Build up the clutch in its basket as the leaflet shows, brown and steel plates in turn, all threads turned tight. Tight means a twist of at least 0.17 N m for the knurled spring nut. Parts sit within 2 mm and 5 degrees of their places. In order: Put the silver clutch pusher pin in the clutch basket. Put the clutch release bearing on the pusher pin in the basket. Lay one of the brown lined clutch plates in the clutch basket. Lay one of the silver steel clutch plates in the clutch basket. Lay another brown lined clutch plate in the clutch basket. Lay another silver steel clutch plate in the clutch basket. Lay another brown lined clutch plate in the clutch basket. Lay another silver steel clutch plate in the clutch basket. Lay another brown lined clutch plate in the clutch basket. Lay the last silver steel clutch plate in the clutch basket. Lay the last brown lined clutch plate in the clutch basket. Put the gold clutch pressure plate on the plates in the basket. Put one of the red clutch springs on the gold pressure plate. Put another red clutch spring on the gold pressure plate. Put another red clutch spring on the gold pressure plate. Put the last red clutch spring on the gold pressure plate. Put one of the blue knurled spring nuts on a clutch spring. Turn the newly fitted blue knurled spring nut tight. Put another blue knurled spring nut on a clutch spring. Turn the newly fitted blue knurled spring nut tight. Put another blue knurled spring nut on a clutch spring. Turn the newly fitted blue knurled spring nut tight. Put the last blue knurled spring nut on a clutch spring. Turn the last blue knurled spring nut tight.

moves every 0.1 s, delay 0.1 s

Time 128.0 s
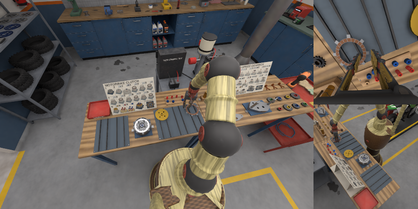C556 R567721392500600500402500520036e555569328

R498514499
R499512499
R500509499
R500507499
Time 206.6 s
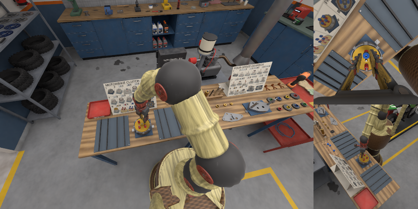C556 R473703350500600500589500454027e511551297

R501498499500476500500
hold
hold
hold
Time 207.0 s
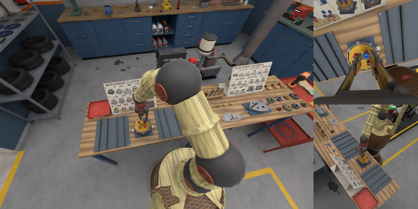C556 R473703350500600500600500495027e511551297

R502499499500500500485
hold
hold
hold
hold
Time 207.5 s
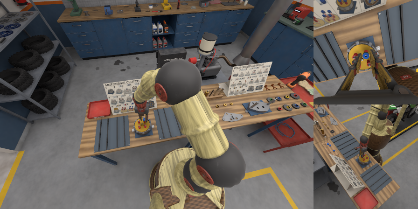C556 R473703350500600500600500495027e511551297

hold
R501498499
hold
hold
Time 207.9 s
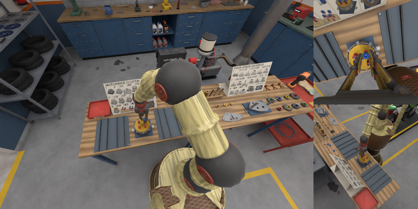C556 R473703350500600500600500495021e511551297

hold
R501498499500512500500
R501498499500535500500
R501498500500552500500
